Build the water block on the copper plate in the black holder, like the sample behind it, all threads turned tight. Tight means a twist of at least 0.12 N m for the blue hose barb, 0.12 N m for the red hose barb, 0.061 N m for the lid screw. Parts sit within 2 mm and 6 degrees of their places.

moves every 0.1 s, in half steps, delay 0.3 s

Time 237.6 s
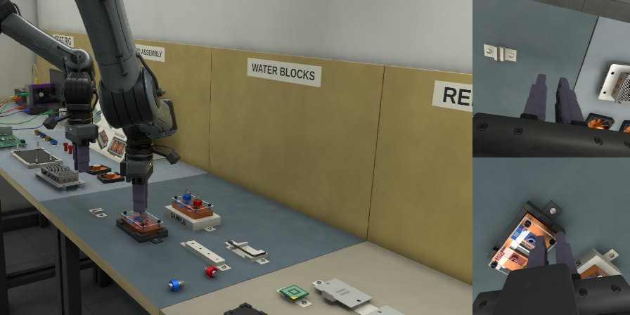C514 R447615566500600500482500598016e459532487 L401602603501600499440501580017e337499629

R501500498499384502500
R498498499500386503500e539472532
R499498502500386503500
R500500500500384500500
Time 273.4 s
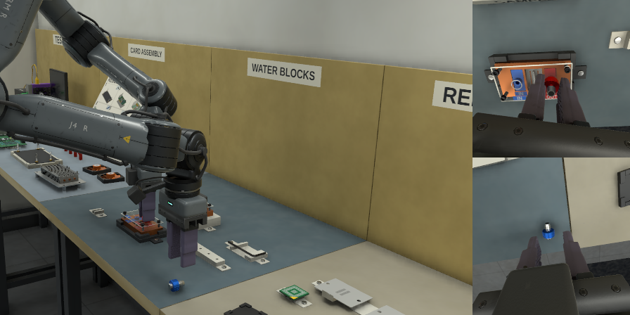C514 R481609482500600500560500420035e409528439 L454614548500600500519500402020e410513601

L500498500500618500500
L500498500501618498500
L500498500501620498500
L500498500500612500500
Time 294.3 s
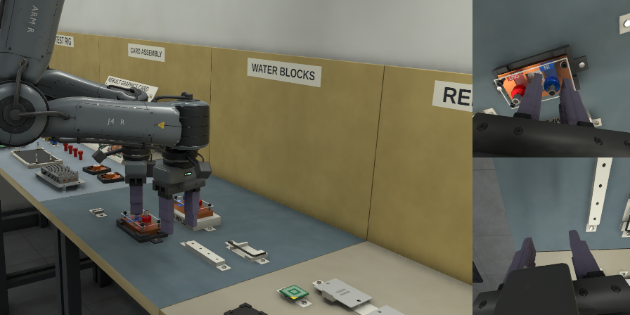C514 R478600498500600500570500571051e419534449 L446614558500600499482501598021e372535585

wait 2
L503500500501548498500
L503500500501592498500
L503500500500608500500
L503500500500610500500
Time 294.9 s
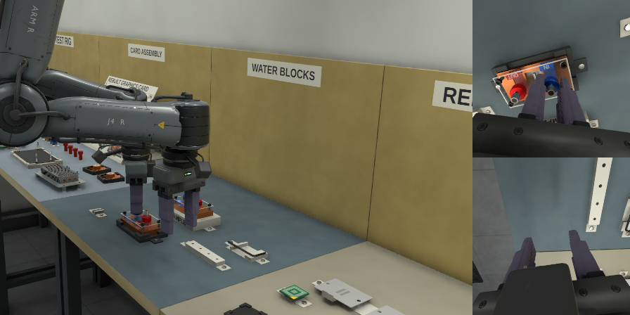C514 R478600498500600500570500571051e420534449 L446614558500600499486501599020e373534587

L503500500500610497500
L503500500500610497500
L501500498501612498500
L501500498501612498500
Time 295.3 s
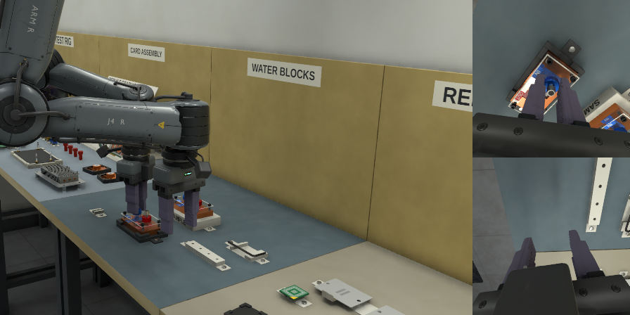C514 R478600498500600500570500571051e420534449 L446614558500600500562500579020e382529598

L501500498501610498500
L501500498501610498500
L501500498498610499500
L501500498498608499500
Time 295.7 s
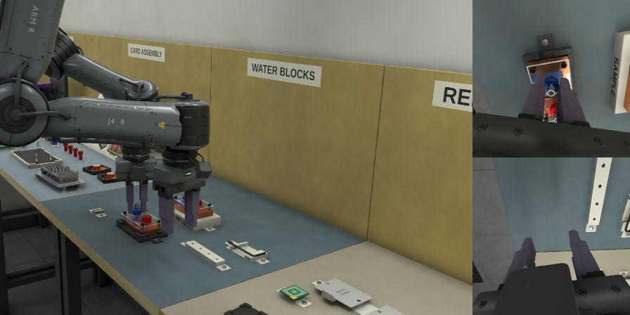C514 R478599498500600500570500571051e420534449 L446614558500600500600500507020e390522605

L501500498501608498500
L501500498501610498500e542462519
L500500500498610499500
L500500500500608500500
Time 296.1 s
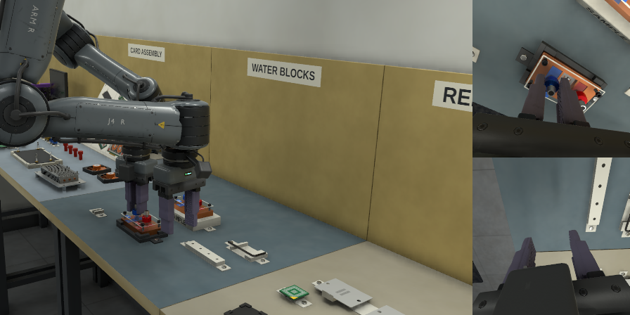C514 R478599498500600500570500571051e420534449 L446614558500600500573500432020e399516609

L500500500500608500500
L500500500500608500500
L500500500501610498500
L500500500500610500500
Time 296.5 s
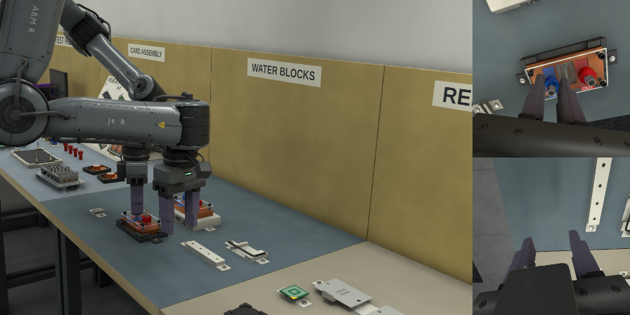C514 R478599498500600500570500571051e419534449 L446614558500600500499500400020e408508612

L500500500500608500500
L500500500501606498500
L500500500501594498500
L502500501500576500500e513486498
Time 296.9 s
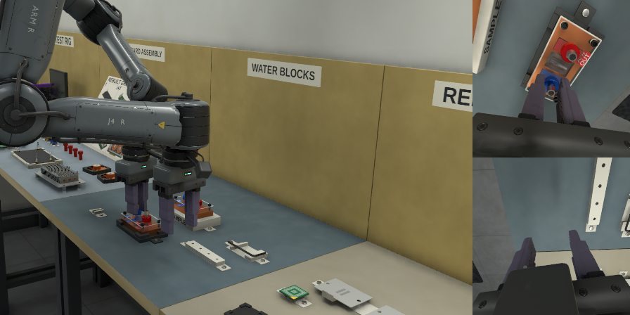C514 R478599498500600500570500571051e420534449 L446614558500600500425500433020e417500611

L502500501500556500500
L502500501501538498510
L502500501500520500509
hold
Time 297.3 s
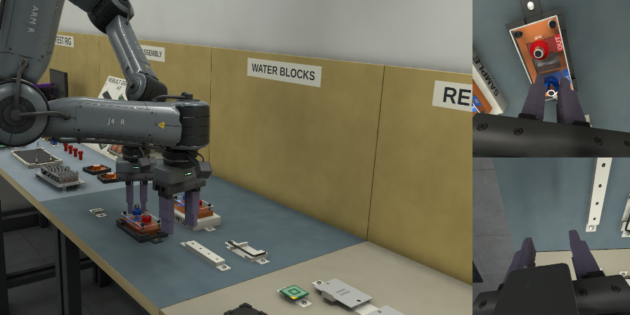C514 R478600498500600500570500571051e419534449 L446614558500600499400500492020e421496610

hold
hold
hold
L498500499500492500500
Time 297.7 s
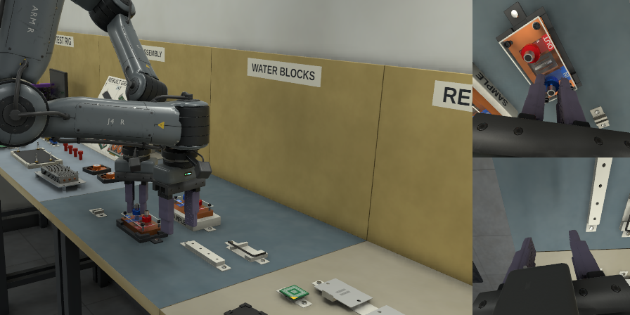C514 R478599498500600500570500571051e419534449 L446614558500600499400500505020e422495610

L498500499500450500500
L498500499500406500500
L499500502500386500500
L500500500500382500500
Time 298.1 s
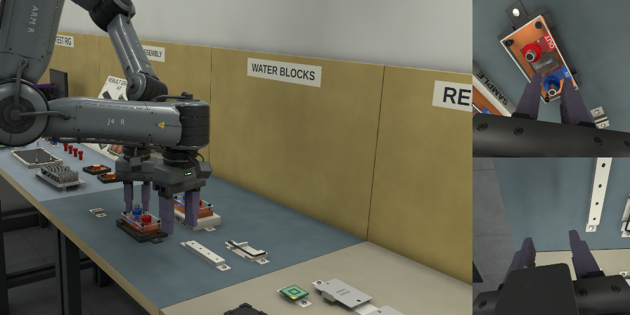C514 R478599498500600500570500571051e419534449 L446614558500600500400500498029e420496610

L500500500500382500500
L500500500500382500500
L500500500500380500500
L500500500500380500500
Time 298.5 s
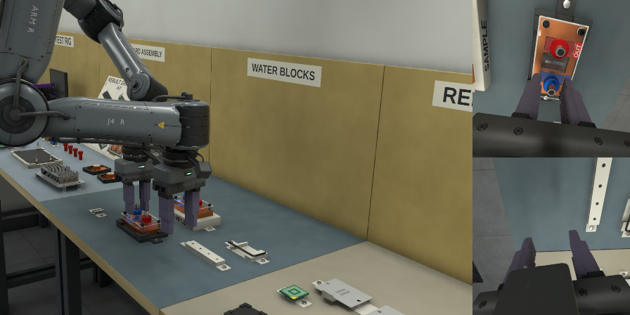C514 R478599498500600500570500571051e419534449 L446614558500600499436500423029e411505612

L500500500500382500500
L500500500500382500500
L500502500500382500500
L500502500500382500500
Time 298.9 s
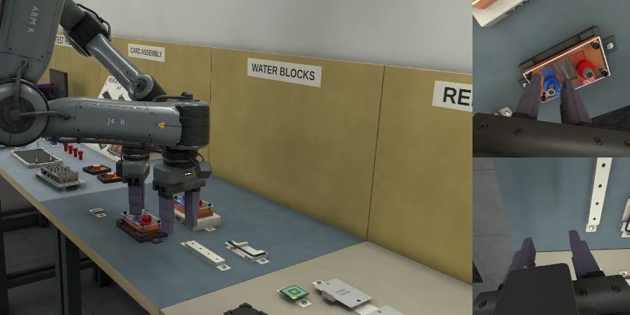C514 R478599498500600500570500571051e419534449 L446614558500600499521499402029e401513611

L500500500500382500500
L500500500499382502500
L500500500499382502500
L500500500500382500500
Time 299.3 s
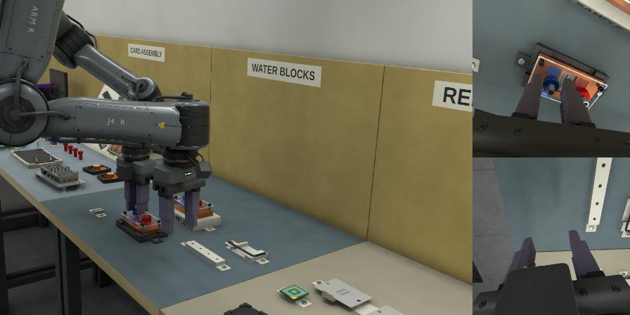C514 R478599498500600500570500571051e419534449 L446614558500600500589499455029e392521606

L501500498500382500500
L500500497500382500500
L501500498500382500500
L501500498500382500471
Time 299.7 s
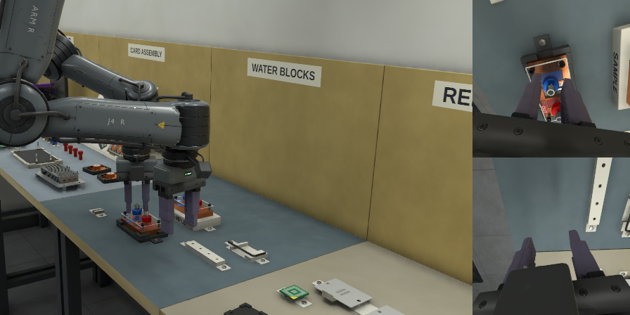C514 R478599498500600500570500571051e419534449 L446614558500600499591500542029e383528599

L500500500500382500500
L498500499500390500500
L497500500502432501500
L500500500500478500500
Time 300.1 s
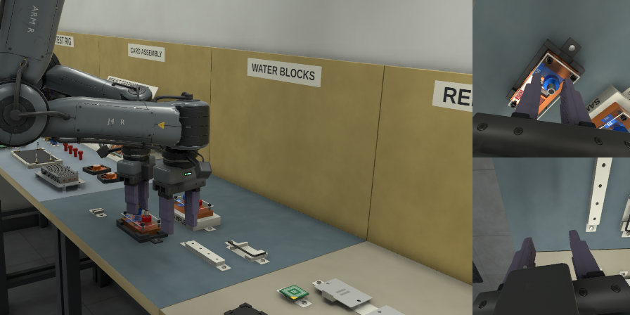C514 R478599498500600500570500571051e419534449 L446614558501600499523501597029e373534587

L500500500500498500500
hold
hold
hold
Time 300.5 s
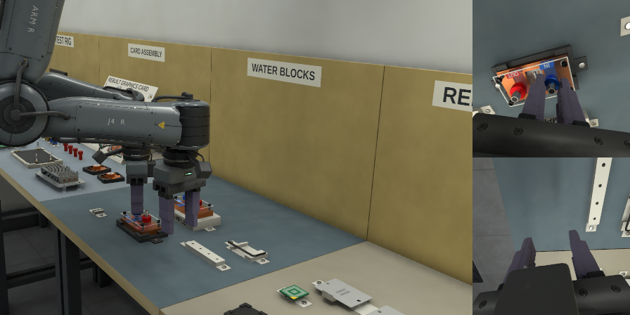C514 R478599498500600500570500571051e419534449 L446614558501600500481501598020e370536583

L500500500500548500500
L500500500500592500500
L500500500500608500500
L500500500500608500500
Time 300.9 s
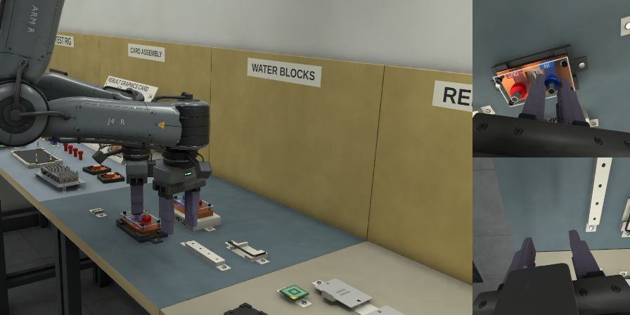C514 R478599498500600500570500571051e419534449 L446614558500600500495500600020e371535584

L500500500501610498500
L500500500501610498500
L502500501500610500500
L502500501501608498500
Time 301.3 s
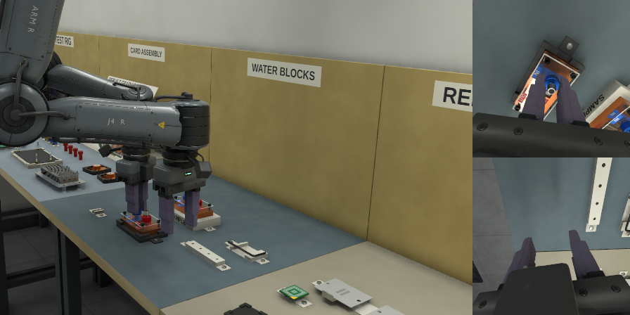C514 R478599498500600500570500571051e419534449 L446614558500600499570500572020e380530595

L502500501501608498500
L502500501501608498500
L502500501501608498500
L502500501501608498500
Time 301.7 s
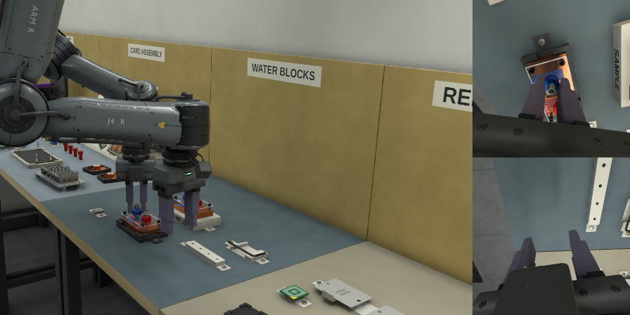C514 R478599498500600500570500571051e420534449 L446614558500600499600500497020e388524604

L502500501500610497500
L503500500498610499500
L503500500500608500500
L503500500501608498500
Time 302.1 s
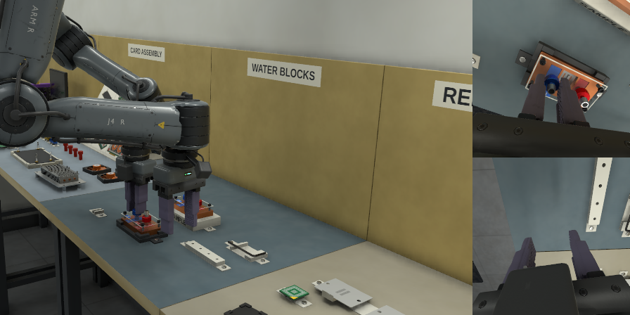C514 R478599498500600500570500571051e420534449 L446614558500600500565500424020e396517609

L503500500500608497500
L503500500500610497500
L504500498501610498500
L504500498500608500500e548460497
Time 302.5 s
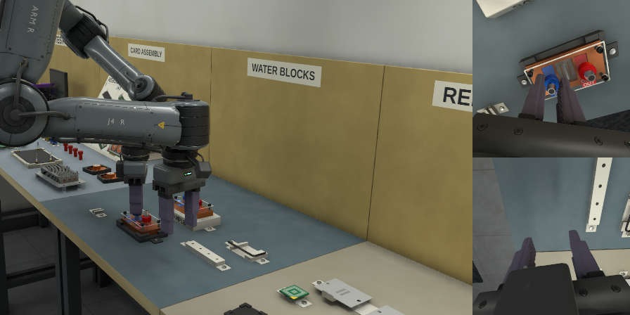C514 R478599498500600500570500571051e420534449 L446614558500600499489499401020e405510612

L503500497500608500500
L503500497500606497500
L503500497498594499500
L503500497500578500500
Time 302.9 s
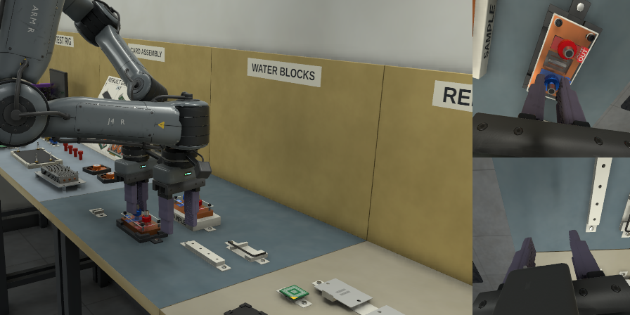C514 R478599498500600500570500571051e420534448 L446614559500600500419500441020e415501612

L503500497501556498500
L501500496498538499510
L501500496498520499509
hold
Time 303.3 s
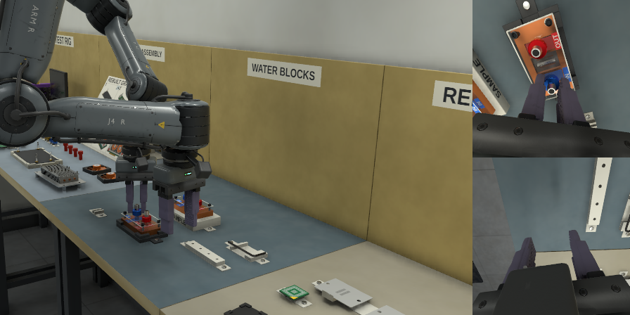C514 R478600498500600500570500571051e420534448 L446614559500600500400500496020e421496610

hold
hold
hold
L499500502500492500500
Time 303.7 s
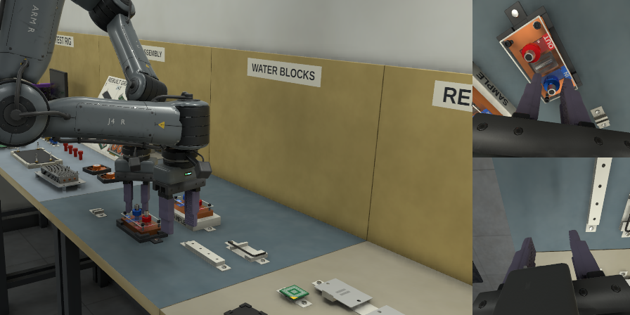C514 R478599498500600500570500571051e420534448 L446614558500600499400500505030e422495610

L500500500500450500500
L500500500500406500500
L499502502500384500500
L500502500500382500500
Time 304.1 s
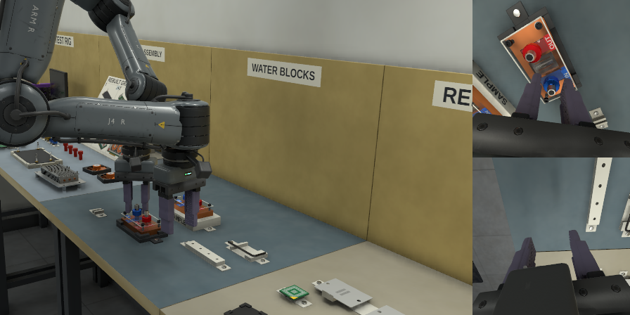C514 R478599498500600500570500571051e420534448 L446614558501600499401500489029e420496610

L500500500499382502500
L500500500499382502500
L500500503500382500500
L500500500500382500500
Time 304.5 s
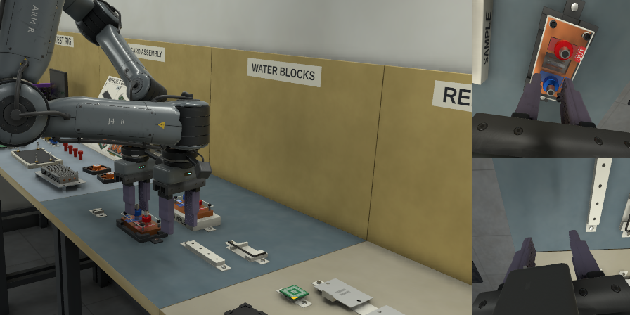C514 R478599498500600500570500571051e420534448 L446614558500600499445499416029e410505612

L500502500500382500500
L501502498500382500500
L500500500500382500500
L500500500500382500500
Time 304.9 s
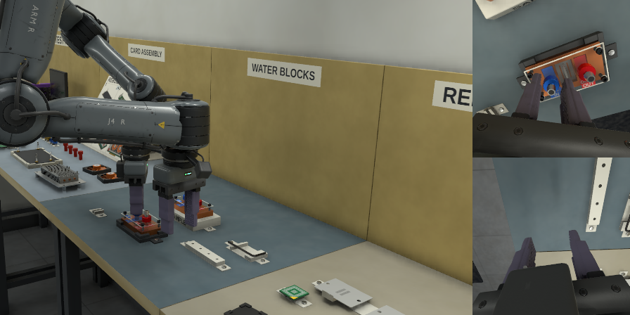C514 R478599498500600500570500571051e420534448 L446614558501600499531499405029e401514611

L500500500499382502500
L498500499499382502500
L500500500500382500500
L500502500502382501500
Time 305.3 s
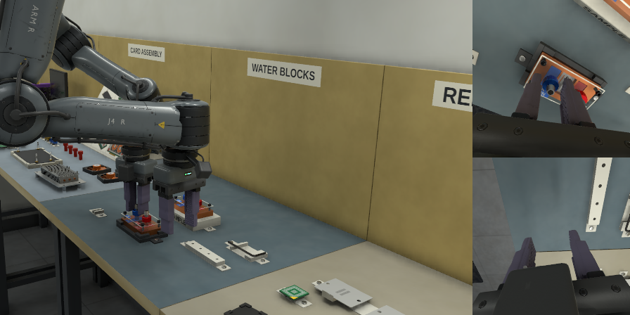C514 R478599498500600500570500571051e420534448 L446614558500600499594499465029e391521606

L501500498500382500500
L501500498500382500500
L500500500500382500500
L501500498500382500471
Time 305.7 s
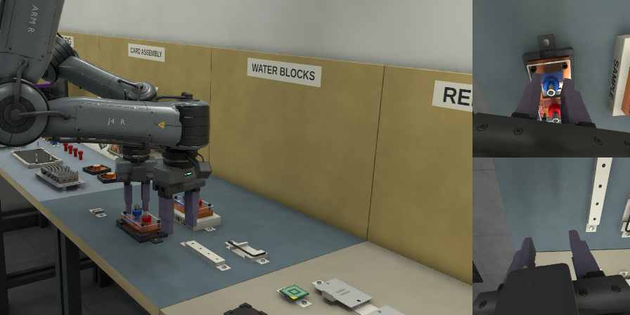C514 R478599498500600500570500571051e420534448 L446614558500600499585500552029e382528598

L500500500500382500500e460524449
L498500499500390500500
L499500502500432500500
hold
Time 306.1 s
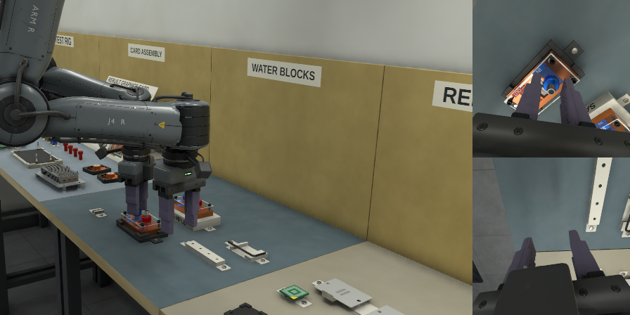C514 R478600498500600500570500571051e419534449 L446614558500600499512501599028e373534587

L500500500500498500500
hold
hold
hold
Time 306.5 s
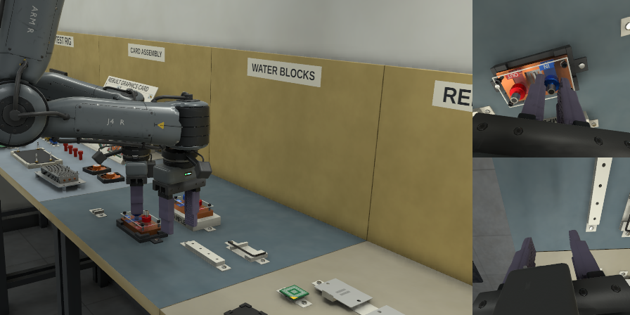C514 R478599498500600500570500571051e419535449 L446614558500600499482501598020e370536583

L501500498500550500500
L501500498500600500500
L501500498500616500500
L500500500501616498500
L500500500501616498500
L500500500500616500500
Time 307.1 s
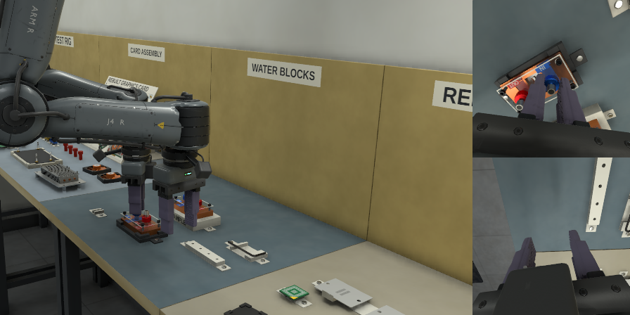C514 R478599498500600500570500571051e419535449 L446614558500600499529501596020e376533591

L502500501501618498500
L502500501501618498500
L502500501501616498500
L502500501501616498500
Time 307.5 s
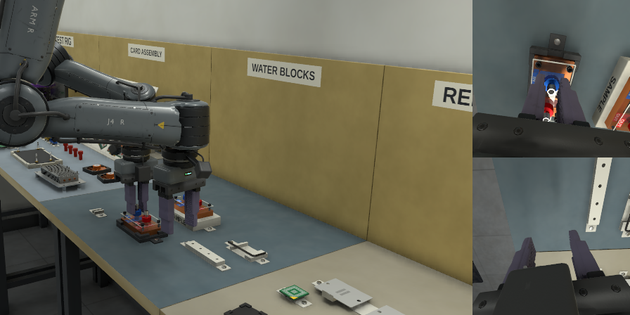C514 R478599498500600500570500571051e419535449 L446614558500600499592500538020e385526601

L502500501501616498500
L503500500500616497500
L503500500498616499500
L503500500498616499500
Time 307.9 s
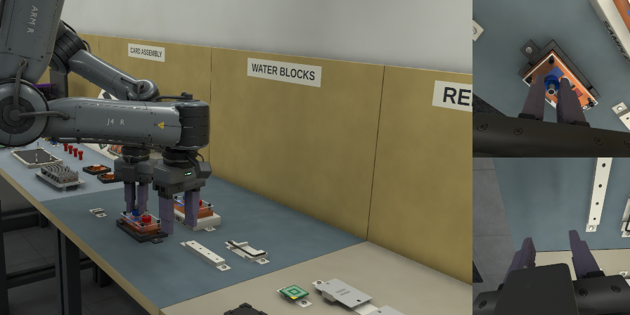C514 R478599498500600500570500571051e419535449 L446614558500600500588500453020e394519608

L503500500500616497500e546458514
L503500500500616497500
L503500500501616498500
L501500498500618500500
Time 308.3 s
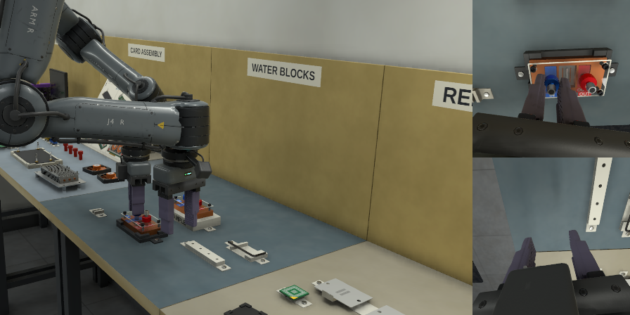C514 R478599498500600500570500571051e420534449 L446614558500600499519500402020e404511611

L503500497500618500500
L501500498500618497500
L501498498500620497500
L500498500500612500500
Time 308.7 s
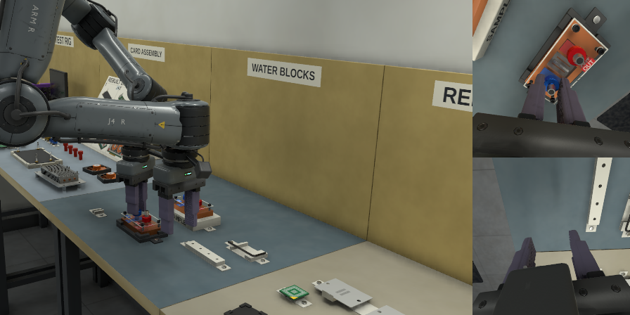C514 R478599498500600500570500571051e420534448 L446614558500600500437500422021e414503612

L501498498500570500500
L500498500500526500500
hold
hold
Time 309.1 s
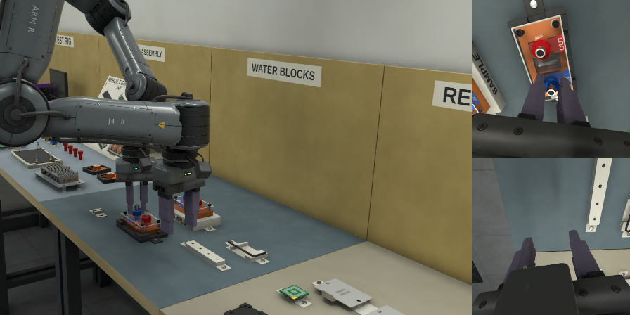C514 R478599498500600500570500571051e420534448 L446614558500600499400500493020e422495610

hold
hold
hold
L502496501
hold
hold
L502496501500500500510
L502496501500500500509
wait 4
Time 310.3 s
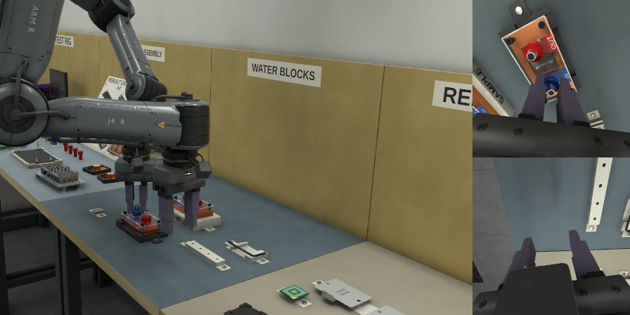C514 R478599498500600500570500571051e420534448 L446614558500600499400500498020e422495610

L498502499
hold
hold
hold
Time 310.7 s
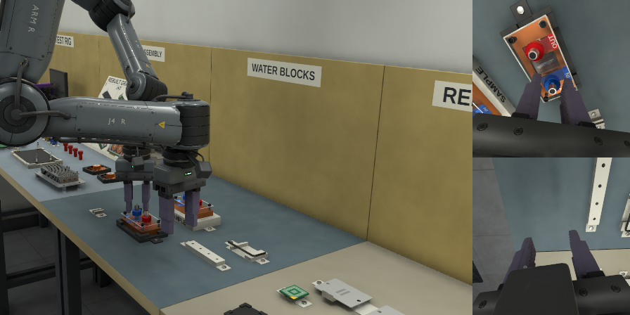C514 R478599498500600500570500571051e420534448 L446614558500600499400500498029e422495610

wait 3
L498502499
hold
L500500500
hold
L500500500500492500500
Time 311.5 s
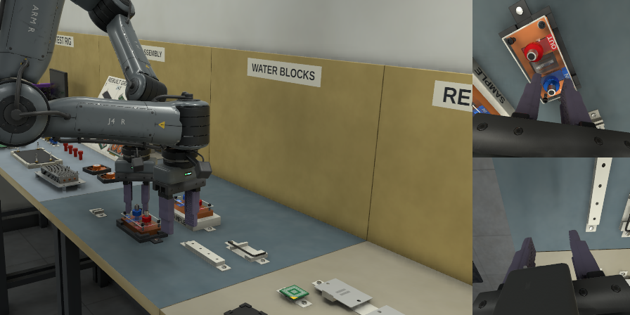C514 R478599498500600500570500571051e420534448 L446614558500600499400500498029e422495610

L500500500500452500500
L500500500500408500500
L499500502500388500500
L500500500500394500471
L502500501500434500500
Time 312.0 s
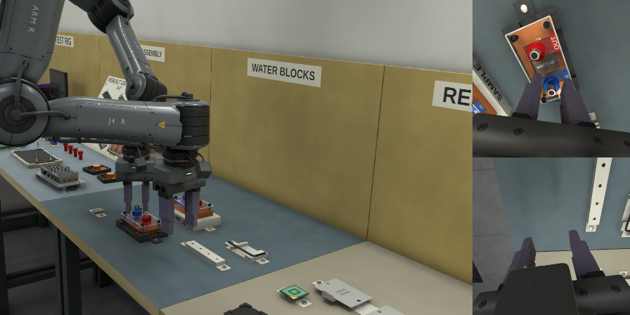C514 R478599498500600500570500571051e420534448 L446614558500600499404500473029e418499611

L502500501500476500500
hold
L500500500500508500500
L500500500500550500500
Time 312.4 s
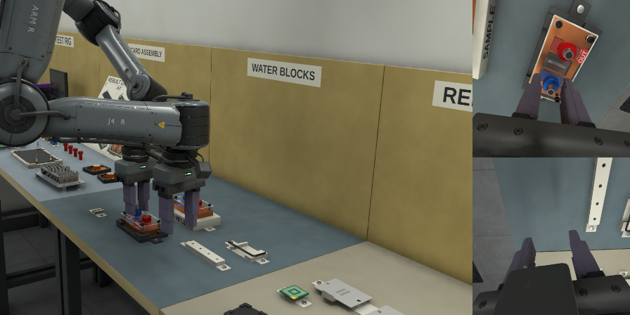C514 R478599498500600500570500571051e420534448 L446614558500600499437500422021e412504612

L500500500501594498500
L501500498501612498500
L500500500500608500500
L500500500500568500500
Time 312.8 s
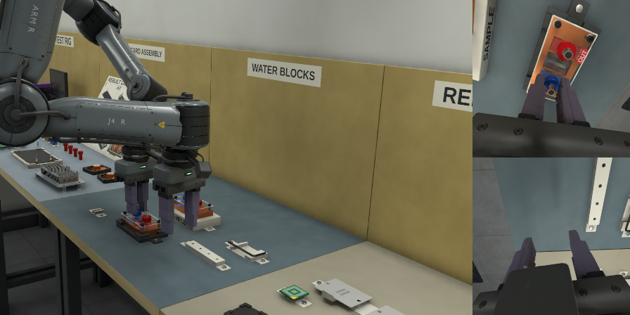C514 R478599498500600500570500571051e420534448 L446614558500600499420500440021e416500612

L502500501500526500500
hold
hold
L500500500501500498510
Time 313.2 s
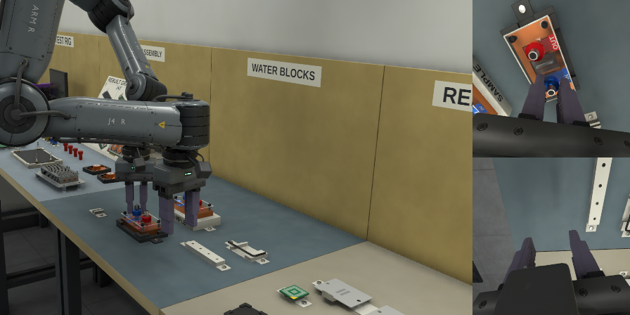C514 R478599498500600500570500571051e420534448 L446614558500600499400500497020e422495610

L500500500501500498509
hold
hold
hold
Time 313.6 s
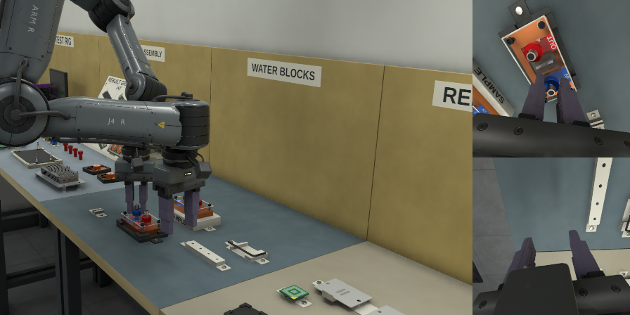C514 R478599498500600500570500571051e420534448 L446614558500600500400500498020e422495610

hold
hold
hold
L500482500
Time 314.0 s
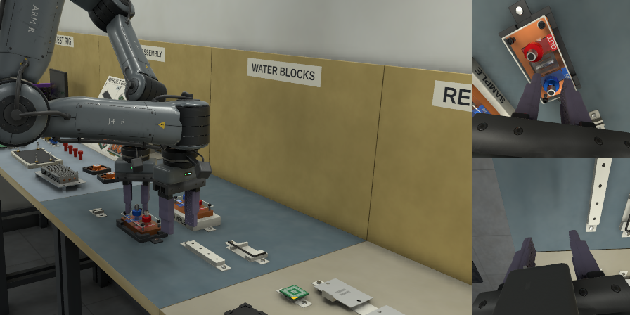C514 R478599498500600500570500571051e420534448 L446614558501600500400501498029e422495610

L500464500
L502450501
L500442500499500502521
L495430496
L489422491
